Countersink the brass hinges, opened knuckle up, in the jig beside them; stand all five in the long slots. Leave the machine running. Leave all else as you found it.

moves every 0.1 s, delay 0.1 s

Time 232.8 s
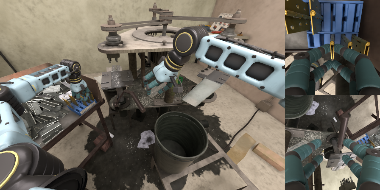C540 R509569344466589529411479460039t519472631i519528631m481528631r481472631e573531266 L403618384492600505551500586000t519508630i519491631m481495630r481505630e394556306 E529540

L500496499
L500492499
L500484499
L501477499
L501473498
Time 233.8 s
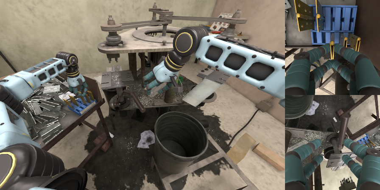C540 R509569344466589529411479460039t519472631i519528631m481528631r481472631e573531266 L403608384493600505551500586000t519508630i519491631m481495630r481505630e394555306 E529540

hold
L502487498
L503474497
L505455496
L509442495502499500500
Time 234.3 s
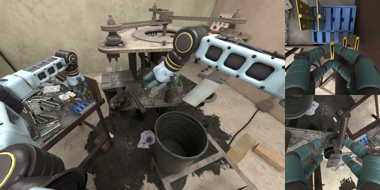C540 R509569344466589529411479460039t519472631i519528631m481528631r481472631e573531266 L404604384493600505551500586000t519508630i519491631m481495630r481505630e394554305 E529540

L518435493508496499500
L530435488514492498500
L544445479522487496500
L555456469529483495500
Re498501501 L564468460534480494500e479515465
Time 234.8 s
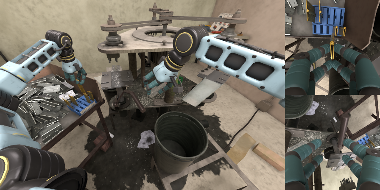C540 R509569344466589529411479460039t519472631i519528631m481528631r481472631e573531266 L411583381493598517545488588000t519508630i519491631m481495630r481505630e392553303 E529540

L569477455537479493500
L570485458537479492500
L568493468536480492500
L566504489536479492500
L565514509537479492500
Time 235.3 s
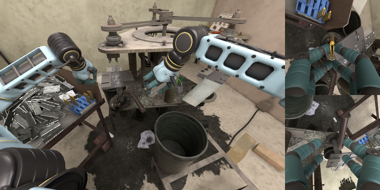C540 R509569344466589529411479460039t519472631i519528631m481528631r481472631e572531266 L439573367488577562515439578000t519508630i519491631m481495630r481505630e386557294 E529540

L563522525537480492500
L558527532536482492500
L545530530529486494500
L530532524522490495500e538502537
L516531516
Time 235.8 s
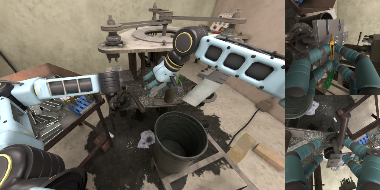C540 R509569344466589529411479460039t519472631i519528631m481528631r481472631e572531266 L459580376475547585493412547000t519508630i519491631m481495630r481505630e398554311 E529540

L506529508507498499500
L501526503503499500500t500482490i500531480
L500523500
L499519499
Re499502501 L499513499t500487494i500524486m500520488r500480488e502498502
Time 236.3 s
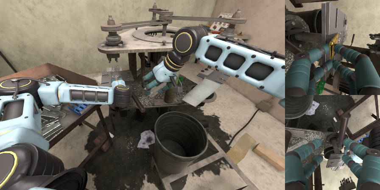C540 R509569344466589529411479460039t519472631i519528631m481528631r481472631e572531266 L462592381472537588489407535000t519507630i519491631m481495630r481505630e405556317 E529540

L499508499t500496499i500509496m500507497r500493497
Lt500502500i500500499m500499500r500501500
L500501499t500504500i500498499m500497500r500503500
Lt500506501i500497499m500495500r500505500
Lt500510501i500494499m500491500r500509500
